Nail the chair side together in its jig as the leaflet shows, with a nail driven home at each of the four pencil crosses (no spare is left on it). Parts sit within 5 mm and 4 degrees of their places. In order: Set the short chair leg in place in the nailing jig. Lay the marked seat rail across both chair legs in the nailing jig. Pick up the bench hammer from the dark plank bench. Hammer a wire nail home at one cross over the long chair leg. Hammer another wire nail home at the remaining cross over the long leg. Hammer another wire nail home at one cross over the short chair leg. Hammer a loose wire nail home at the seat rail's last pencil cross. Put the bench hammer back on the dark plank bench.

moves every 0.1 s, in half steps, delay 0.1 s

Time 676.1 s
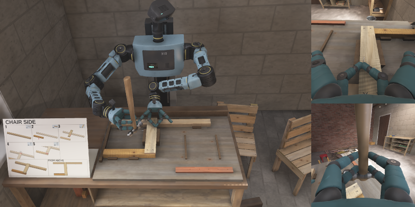C538 R455712481581500442442499419016t519484630i519517630m481517630r481483630e390723586 L480753521496553415400500504112t519591616i519409617m481492630r481502628e554701557

L501500517500480500500m500506497e464490499
L503500518500480500500m500507497e463490500
L503500518500480500500m500507496e469492500
L503498515500480500500e467496501
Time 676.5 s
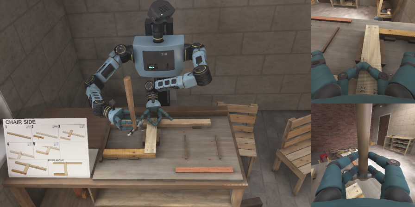C538 R455712481581500442442499419016t519484630i519517630m481517630r481483630e390723586 L480753523506553415400500492112t519591616i519409617m481496629r481505629e548699557

L501498514500480500500m500501499r500499500e467496501
Re503498497 L501500514500478500500m500499501r500497499e462488504
L501500514500478500500m500499501e458484506
L501500514500478500500m500499501r500496498e459478507
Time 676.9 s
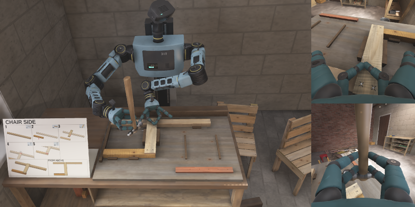C538 R455712481581500442442499419016t519484630i519517630m481517630r481483630e390723586 L480753525517553417402500480112t519591616i519409617m481497628r481507630e542698558

L501500514503478500500r500495497e461476509
L502498513502476501500r500495497e460480510
L502498513500476500500m500499500e462488510
L501498511500478500500r500499500e469498508
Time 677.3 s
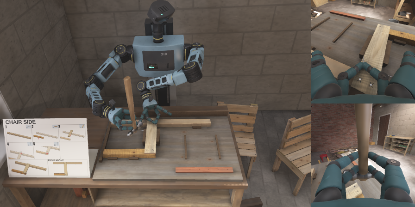C538 R455712481581500442442499419016t519484630i519517630m481517630r481483630e390723586 L481753528530553421407500464112t519591616i519409617m481495629r481504628e533693560

L501500511500480500500m500501500r500501501e472500508
L500500513500482500500e471498509
L500500513500482500500m500503499e470494511
L498498511500482500500m500503499e472494511
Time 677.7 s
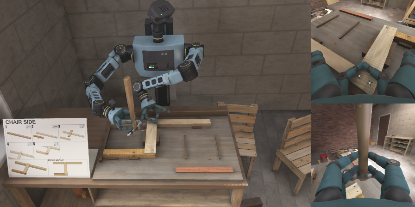C538 R456712481581500442442499419016t519484630i519517630m481517630r481483630e390723586 L481753529540553425412500453112t519591616i519409617m481495629r481504629e528693561

L498498511500482500500e472498511
L498498509500484500500m500502499r500500501e475496510
L499498507500488500500m500501499e479496509
Lm500500499
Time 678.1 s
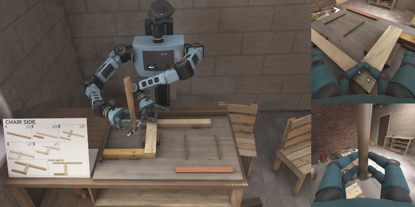C538 R455712481581500442442499419016t519484630i519517630m481517630r481483630e390723586 L480753531547553430417500445112t519591616i519409617m481496629r481505629e524692563

Lm500499500r500499499
L503500503
hold
hold
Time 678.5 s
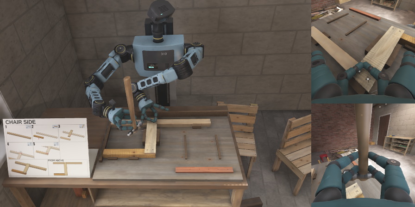C538 R455712481581500442442499419016t519484630i519517630m481517630r481483630e390723586 L480753531549553431418500442112t519591616i519409617m481494629r481506630e523692563

Lr500497498
Lr500495498
Lr500494497
Lr500496499
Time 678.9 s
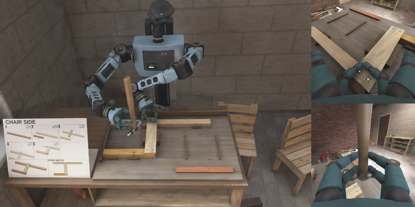C538 R455712481581500442442499419016t519484630i519517630m481517630r481483630e390723586 L480753531549553431418500442112t519591616i519409617m481493629r481506629e523692563

Lr500498499
hold
hold
hold
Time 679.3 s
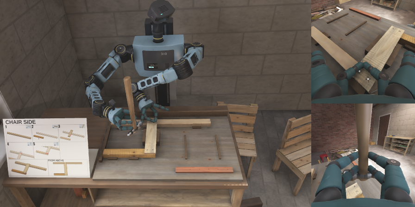C538 R455712481581500442442499419016t519484630i519517630m481517630r481483630e390723586 L480753531549553431418500442112t519591616i519409617m481493630r481506630e523692563

hold
L503498500
L503496500
L503490500499502502500
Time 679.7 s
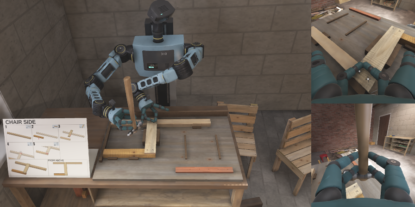C538 R455712481581500442442499419016t519484630i519517630m481517630r481483630e390723586 L480753531549553431418500442112t519591616i519409617m481493630r481506630e523692563

L504484501499508502500
L504476501500518500500
L506470502500528500500
L506464500500536500500
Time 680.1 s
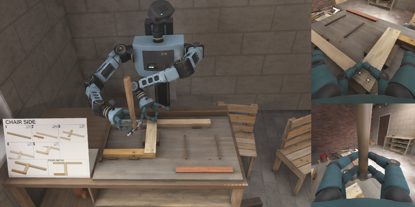C538 R455712481581500442442499419016t519484630i519517630m481517630r481483630e390723586 L480749531542553426413500450112t519591616i519409617m481493630r481506630e526688562

L506462500500540500500
L506462500500544500500
L506462500500544500500
Rt499525487i501464478m501462476r501537477 L506466500500538500500
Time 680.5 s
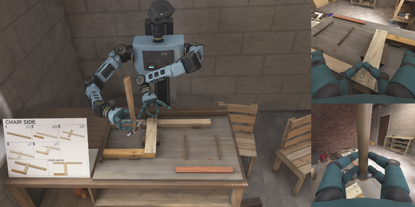C538 R455712481581500442442499419016t519484630i519517630m481517630r481483630e390723586 L480743530521553418403500475112t519591616i519409617m481493630r481506630e536680561

L504472501500530500500
L503482503500518500500
hold
hold
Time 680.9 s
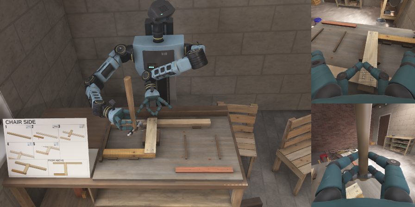C538 R455712481581500442442499419016t518484630i519517630m481517630r481483630e390723586 L480739530510553416401500489112t519591616i519409617m481493630r481506630e542676562

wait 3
L504500501
hold
L503500500
hold
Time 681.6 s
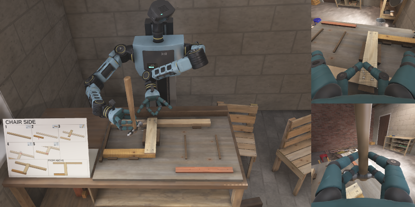C538 R455712481581500442442499419016t518484630i519517630m481517630r481483630e390723586 L481739530510553416401500489112t519591616i519409617m481493630r481506630e542676562

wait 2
L502500501
L498504499502504501500
L488510492505510504500e504498501
L477516483509516505500e506500500
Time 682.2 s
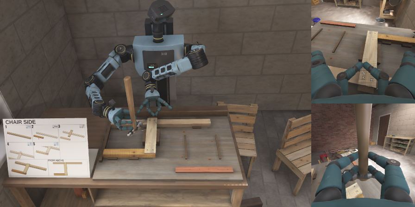C538 R455712481581500442442499419016t518484630i519517630m481517630r481483630e390723586 L480740529507554416400500491112t519591616i519409617m481493630r481506630e543676561

L464522474510524506500e508502499
L454528468513534509500e514508496
L442532463515544510500e517508496
L436530461514554512500e520508496
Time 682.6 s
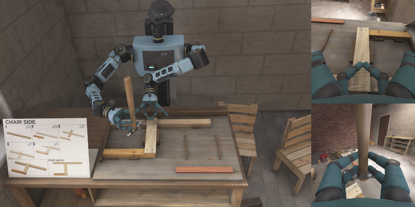C538 R455712481581500442442499419016t518484630i519517630m481517630r481483630e390723586 L471745523490561421401495509112t519591616i519409617m481493630r481506630e544676561

L432526460512562513500e524506497
L432520463510568513500e527508497
L436512467504576514500e530508496
L446504474500582516500e530508496
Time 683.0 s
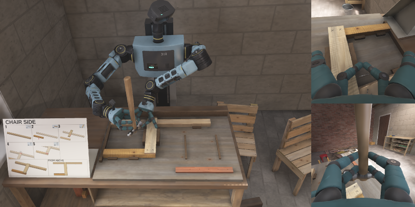C538 R455712481581500442442499419016t518484630i519517630m481517630r481483630e390723586 L459750517462564433409488541112t519591616i519409617m481493630r481506630e547677561

L461498485495586515500
L477492496490590515500
L496488507487590515500
L516486519486590517500
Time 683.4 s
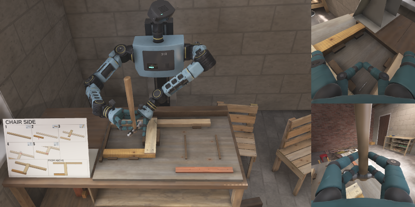C538 R455712481581500442442499419016t518484630i519517630m481517630r481483630e390723586 L451750514428558461443484581112t519591616i519409617m481493630r481507630e552678560

L536486528484588515500
L554486538484584515500e527512499
L570484541486580517500e521510500
L579484544489574516500e516508500
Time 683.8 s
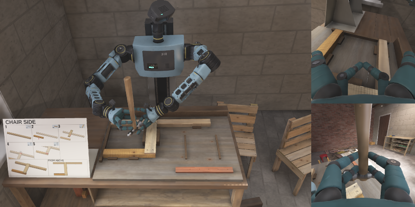C538 R455712481581500442442499419016t518484630i519517630m481517630r481483630e390723586 L458747521412547503499491600112t519591616i519409617m481493630r481507630e559681560

L583484542490566515500e514510499
L583486542492558512500e511508499
L578488538495550512500e510512498
L568488532497542510500e507512498
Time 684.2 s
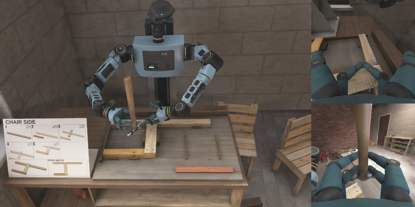C538 R456712481581500442442499419016t518484630i519517630m481517630r481483630e390723586 L471744528414541530532497595112t519591616i519409617m481493630r481507630e561681561

L554490526499532507500e503512497
L538492517500522506500e497508497
L522494511e497506497
hold
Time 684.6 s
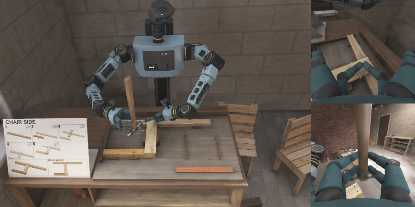C538 R456712481581500442442499419016t518484630i519517630m481517630r481483630e390723586 L480743532419538545549500587112t519591616i519409617m481493630r481507630e563682561

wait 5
L500498503
hold
hold
L500500503
L499510504500502503500
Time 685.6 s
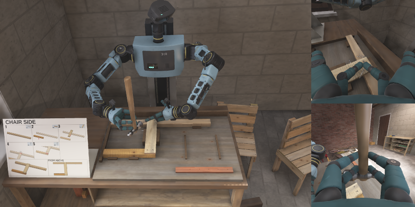C538 R456712481581500442442499419016t518484630i519517630m481517630r481483630e390723586 L480743532419537546549500587112t519591616i519409617m481493630r481507630e563682561

L499522504502504504500
L498532506502506504500
L498538506502506504500
L496530505
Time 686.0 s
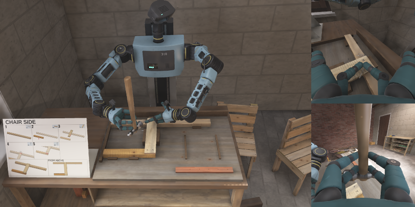C538 R456712481581500442442499419016t518484630i519517630m481517630r481483630e390723586 L480747532420535548552500586112t519591616i519409617m481493630r481507630e562685560

R502496504 L499520502
L500508503
L502502504500500500500
L502500504
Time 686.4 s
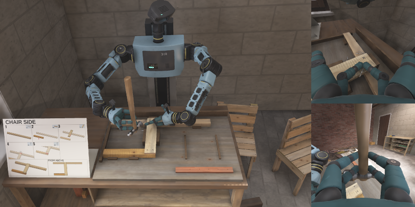C538 R456712481581500442442499419016t518484630i519517630m481517630r481483630e390723586 L479750532420534549553500585112t519591616i519409617m481493630r481507630e560689559

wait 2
L500500503
L500502503
L500504503
L502506504
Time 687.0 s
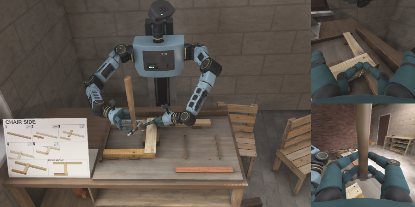C538 R456712481581500442442499419016t518484630i519517630m481517630r481483630e390723586 L479751532420534549553500585112t519591616i519409617m481493630r481507630e560690559

L502506504
L502506504500498500500
L502504504500494500500
L500502506500488500500
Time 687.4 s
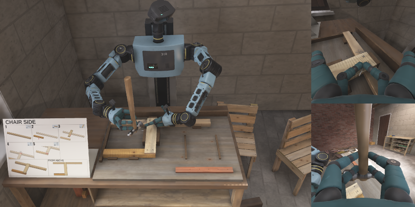C538 R456712481581500442442499419016t518484630i519517630m481517630r481483630e390723586 L479752533420534549552500586112t519591616i519409617m481493630r481507630e560690558

L502500504500482500500
L503500505500478500500
L502498507500478500500
L500498506500478500500m500503500r500499500
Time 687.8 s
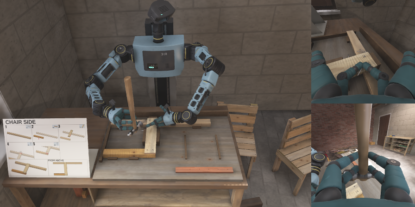C538 R456712481581500442442499419016t518484630i519517630m481517630r481483630e390723586 L479753533415534540542500591112t519591616i519409617m481494629r481505629e564689559

L500498506500478500500m500504499r500499500
L500498506500478500500m500502500
L502498507500478500500m500502499
L502498507500478500500m500501499
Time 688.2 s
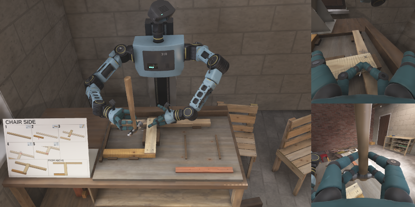C538 R456712481581500442442499419016t518484630i519517630m481517630r481483630e390723586 L479753533410534526528500596112t519591616i519409617m481496629r481505629e571686562

L500500506500478500500m500501499
L500498506500478500500m500500499
L500498506500478500500
L500498506500478500500
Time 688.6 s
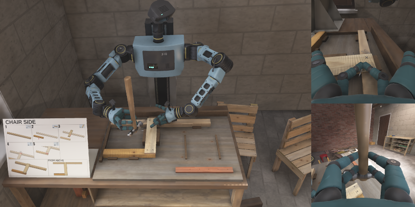C538 R456712481581500442442499419016t518484630i519517630m481517630r481483630e390723586 L479753533407534515516500599112t519591616i519409617m481495629r481505629e575686563

L500500506498478499500m500501500
L500498506500478500500
L502498507499478502500m500501501
L502500507499476502500
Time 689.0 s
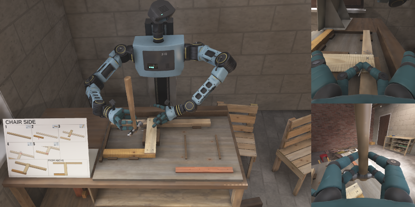C538 R456712481581500442442499419016t518484630i519517630m481517630r481483630e390723586 L478753534406534500500500600112t519591616i519409617m481495629r481505629e583688566

L500500506500476500500m500501500
L500498506500478500500
L500498506500478500500m500501499
L500498506500478500500m500501498
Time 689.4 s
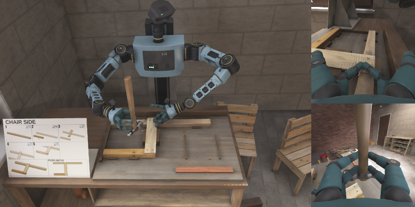C538 R456712481581500442442499419016t518484630i519517630m481517630r481483630e390723586 L478753534407534487486500599112t519591616i519409617m481495630r481505629e589694570

L500500506500478500500m500501499
L500500506499478502500
Rt501525487i499464478m499462475r499537477 L499500504499480502500
Ri499464478m499462475r499537477 L502500504500484500500
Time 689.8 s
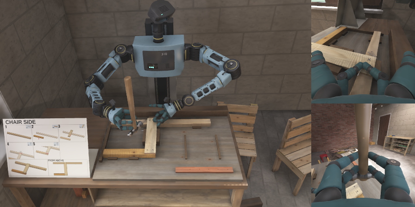C538 R456712481581500442442499419016t518484630i519517630m481517630r481483630e390723586 L478753534410534475473500596112t519591616i519409617m481495629r481505629e595706574

Ri499464478m499462475r499537477 L502498504500490500500m500502500
Ri499464478m499462475r499537477 L502500501
hold
hold
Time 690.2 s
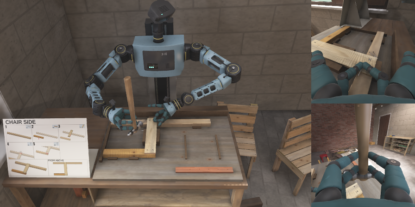C538 R456712481581500442442499419016t519484630i519517630m481517630r481483630e390723586 L479753534411535471469500595112t519591616i519409617m481495630r481505629e596711577

Lm500501499
Lm500502498r500499499
Lm500501498
hold
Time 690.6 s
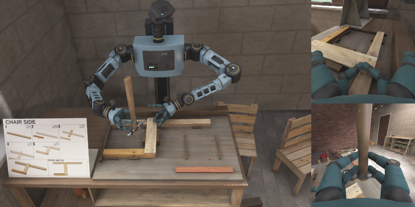C538 R456712481581500442442499419016t519484630i519517630m481517630r481483630e390723586 L479753534411534471469500595112t519591616i519409617m481495629r481505629e596712577

hold
Lm500501500r500499500
Lm500501501
hold
L500498503m500502502r500499501
Lm500502501
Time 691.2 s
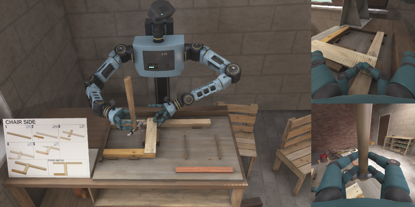C538 R456712481581500442442499419016t519484630i519517630m481517630r481483630e390723586 L479753534411534471469500595112t519591616i519409617m481495629r481505629e596712577

hold
Lm500502498r500499499
Lm500500498
L499500504500504500500m500498499r500499498
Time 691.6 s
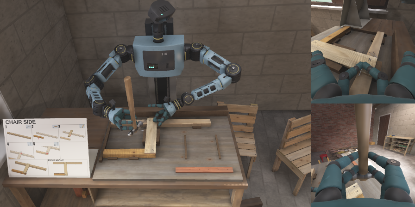C538 R456712481581500442442499419016t519484630i519517630m481517630r481483630e390723586 L479753534411534471469500595112t519591616i519409617m481496630r481505630e596711577

L499500504500508500500m500500498
L499498502500514500500
L500498500500518500500m500502498r500501500
L501494498500522500500m500503498
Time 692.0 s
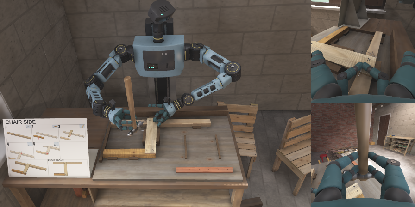C538 R456712481581500442442499419016t519484630i519517630m481517630r481483630e390723586 L478753534409534475473500596112t519591616i519409617m481494629r481504628e595707574

L503492500500524500500m500503499r500501501
L500490500498526499500m500501501
L496490502498526499500r500499500
L490492502498526499500
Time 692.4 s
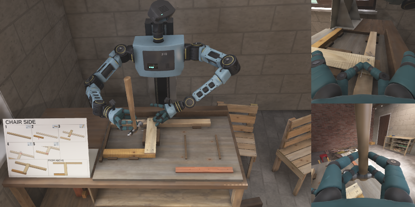C538 R456712481581500442442499419016t519484630i519517630m481517630r481483630e390723586 L478752534407534488487500599112t519591616i519409617m481495629r481507630e588692569

L483494504500526500500
L480496504500524500500
L480498504500522500500
L486504504500516500500
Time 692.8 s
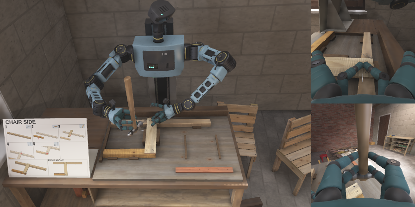C538 R456712481581500442442499419016t519484630i519517630m481517630r481483630e390723586 L476751534406534503503500600112t519591616i519409617m481494630r481507630e579685565

L493506505
L499508504
L502508504
L503506503
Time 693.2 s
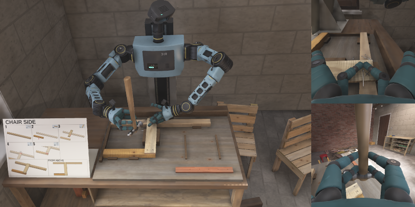C538 R456712481581500442442499419016t519484630i519517630m481517630r481483630e390723586 L474752535406534510510500599112t519591616i519409617m481494630r481507630e575685564

hold
L504500501
L506498502
L507498501
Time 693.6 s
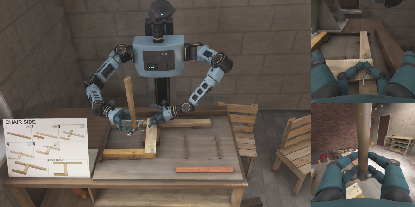C538 R456712481581500442442499419016t519484630i519517630m481517630r481483630e390723586 L474753535406534509510500599112t519591616i519409617m481494630r481507630e575686563

L506498502
L506498502
hold
L503500503
